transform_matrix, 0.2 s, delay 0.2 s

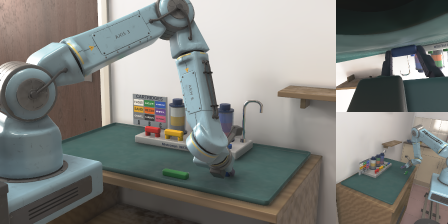R 506 -288 22, 77 -1 -64, 1 100 0, 47. Base. Camera -559 -722 445, 84 50 -22, 51 -86 0
matrix: -0.643 0.008 0.766 0.506 0.007 1.000 -0.005 -0.288 -0.766 0.002 -0.643 0.022; gripper: 0.047
base: 0.000 0.000 0.000

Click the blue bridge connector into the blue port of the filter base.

matrix: -0.643 0.017 0.766 0.506 0.012 1.000 -0.012 -0.288 -0.766 0.002 -0.643 0.039; gripper: 0.023
